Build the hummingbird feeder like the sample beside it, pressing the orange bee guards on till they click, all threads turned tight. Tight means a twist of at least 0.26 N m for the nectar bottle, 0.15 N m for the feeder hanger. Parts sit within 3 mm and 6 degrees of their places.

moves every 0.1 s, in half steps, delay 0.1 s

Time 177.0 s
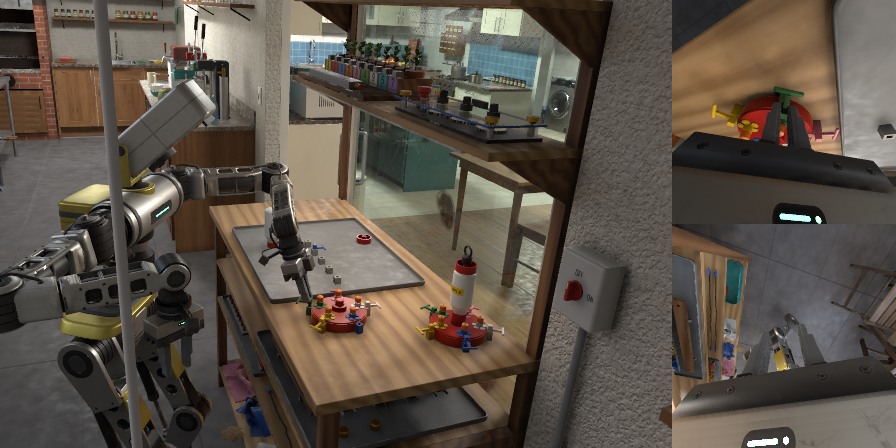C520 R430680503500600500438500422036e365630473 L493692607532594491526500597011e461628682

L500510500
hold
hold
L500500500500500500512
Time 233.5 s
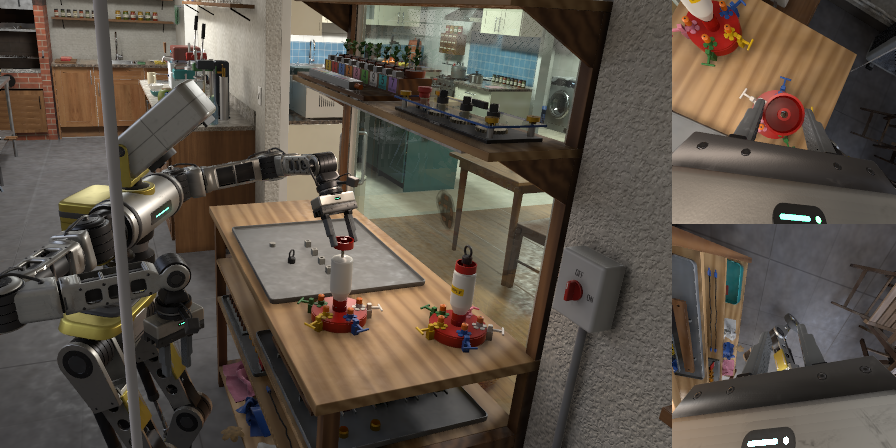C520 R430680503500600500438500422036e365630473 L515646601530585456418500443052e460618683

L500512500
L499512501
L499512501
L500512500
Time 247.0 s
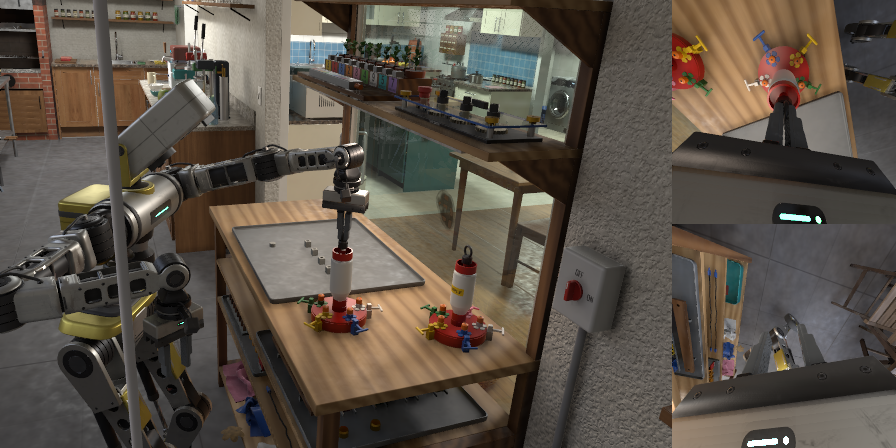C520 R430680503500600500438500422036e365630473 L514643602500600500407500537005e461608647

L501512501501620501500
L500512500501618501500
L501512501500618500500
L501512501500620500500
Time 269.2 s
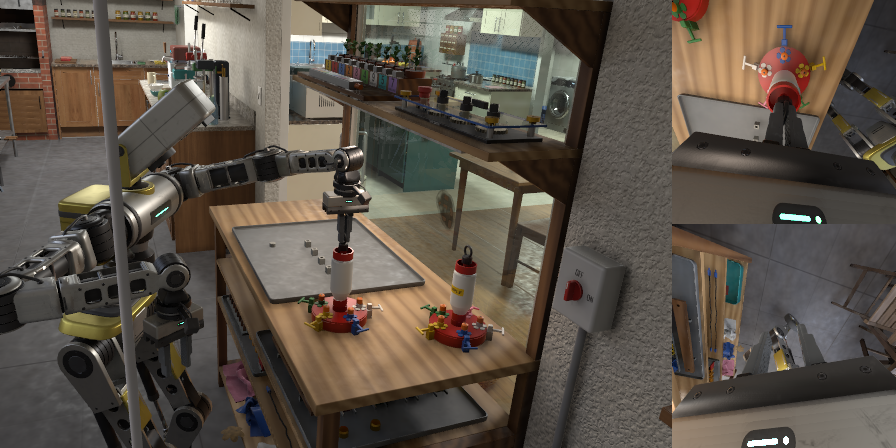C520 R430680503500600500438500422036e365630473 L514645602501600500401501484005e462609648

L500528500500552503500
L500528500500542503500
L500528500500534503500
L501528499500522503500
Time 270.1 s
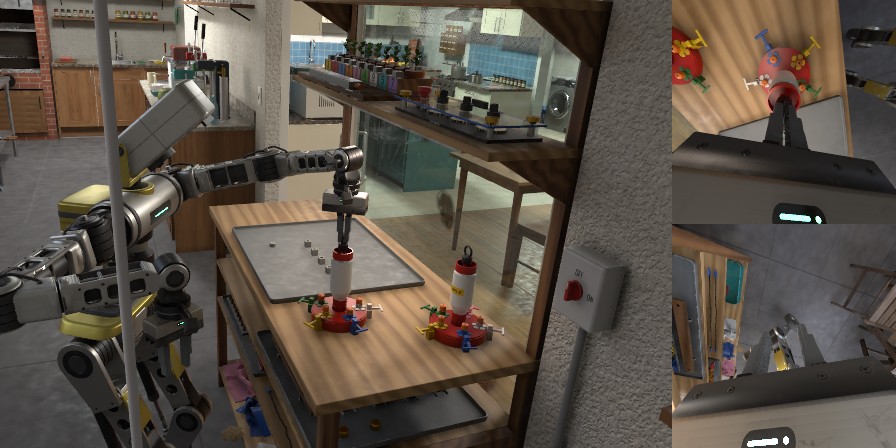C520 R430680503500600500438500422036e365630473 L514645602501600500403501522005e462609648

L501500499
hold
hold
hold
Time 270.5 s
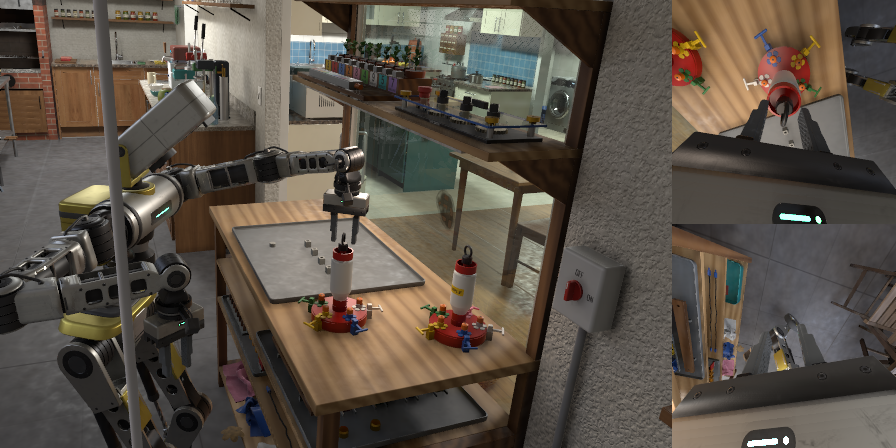C520 R430680503500600500438500422036e365630473 L514645602500600500403500524042e462609647

hold
L500464500
L500430506496500501500
L496414531489500502500
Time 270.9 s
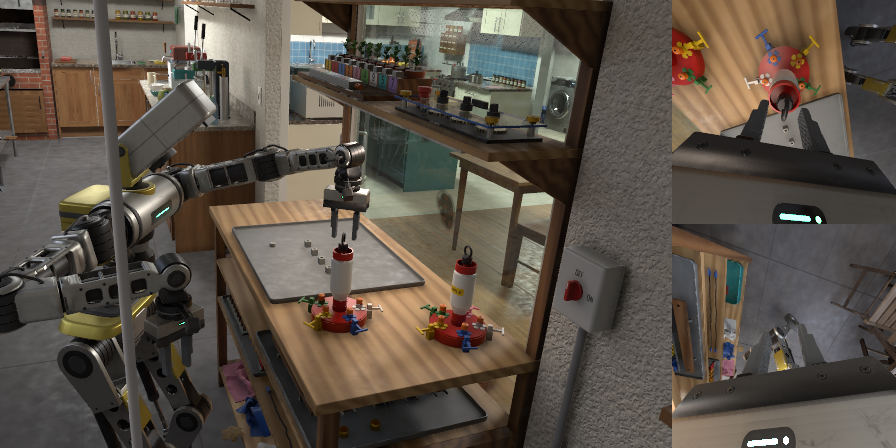C520 R430680503500600500438500422036e365630473 L514637602500600499403500524042e460605644

L491422565481500503500
L488452597474500507500
L482486611470500508500e498514653
L474518615471500507500e483526663
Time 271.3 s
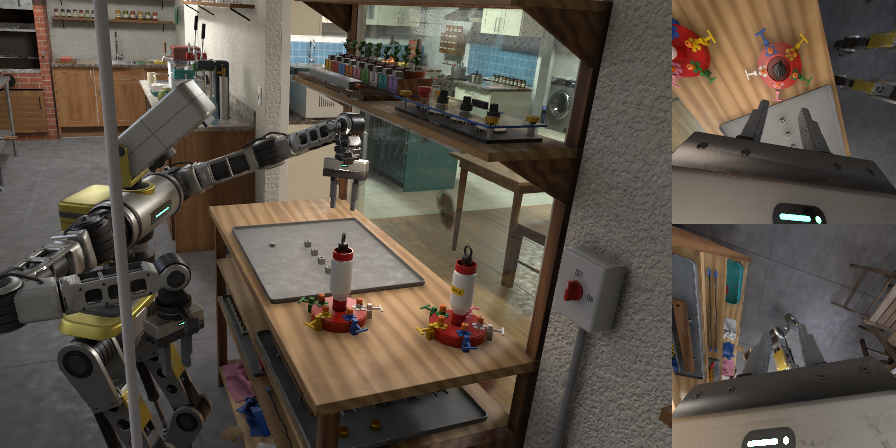C520 R430680503500600500438500422036e365630473 L512627620496598482403500524042e460603667

L466532606474500507500e470538649
L458536576480500507500e467538613
L460532545487500504500e470534581
L474520519
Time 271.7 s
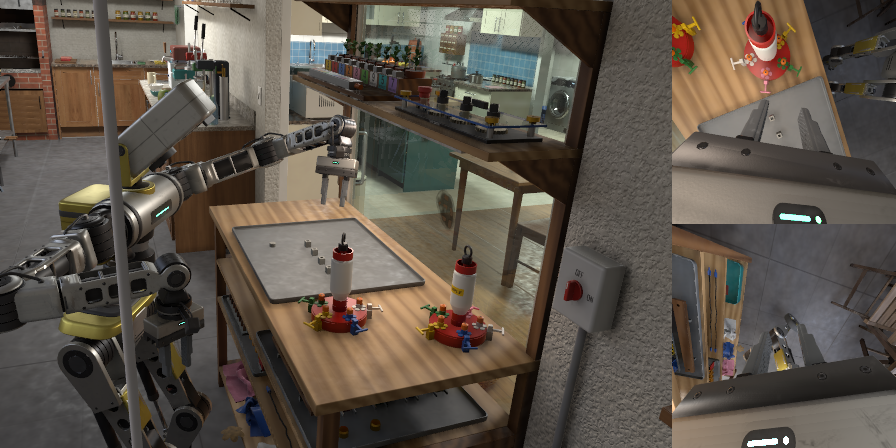C520 R430680504500600500438500422036e365630473 L505633636492594468403500524042e455609689

L491506505499500501500
hold
hold
hold
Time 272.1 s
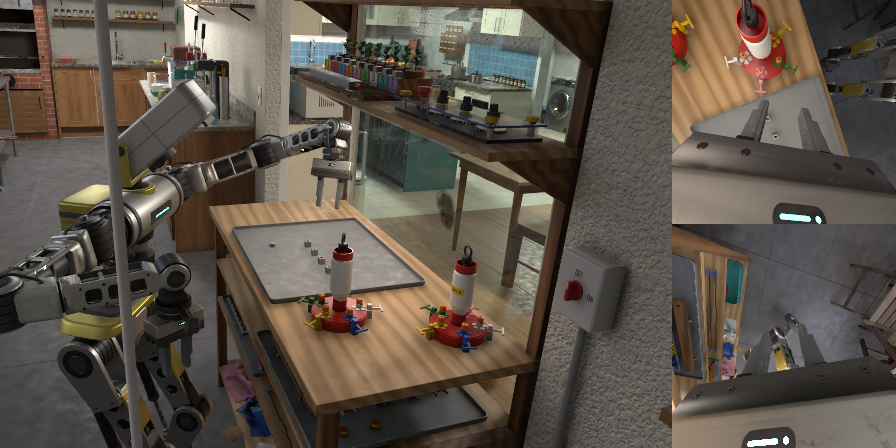C520 R430680503500600500438500422036e365630473 L503634638492594466403500524042e453612694

hold
hold
hold
hold
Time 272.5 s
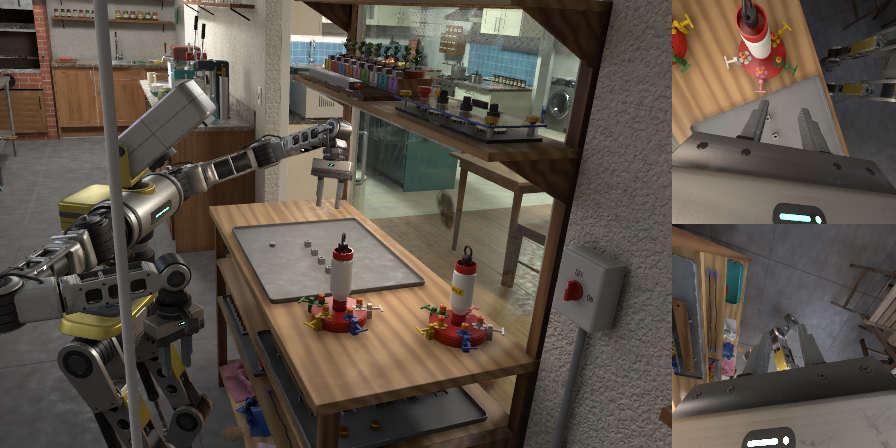C520 R430680503500600500438500422036e365630473 L503634638492594466403500524042e453611694

hold
hold
hold
hold
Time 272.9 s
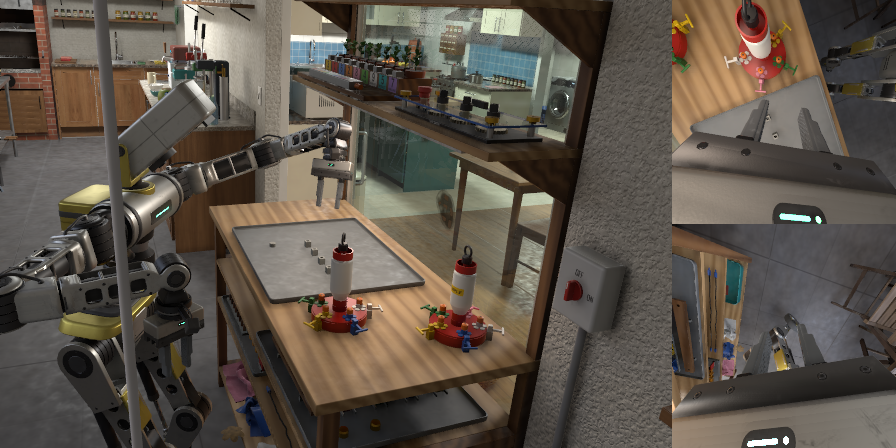C520 R430680503500600500438500422036e365630473 L503634638492594466403500524042e453611694

done
